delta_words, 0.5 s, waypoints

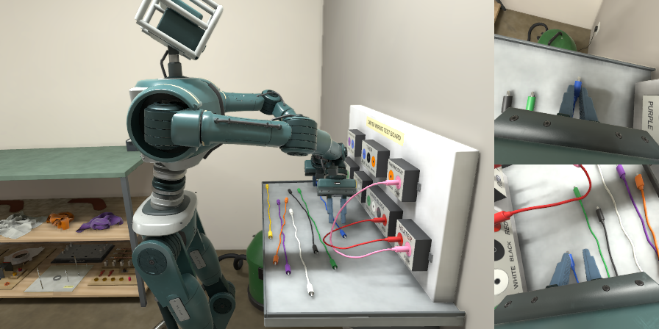R 252 452 891, -7 86 -51, -99 -1 12, 25. L 273 478 1285, 5 85 52, 100 -1 -8, 11. Base. Camera 507, -1 29 96, 100 4 0

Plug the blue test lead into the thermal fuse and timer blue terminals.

R right 37 down 3 near 1 ccw 1 L near 1 close 11 B501500500
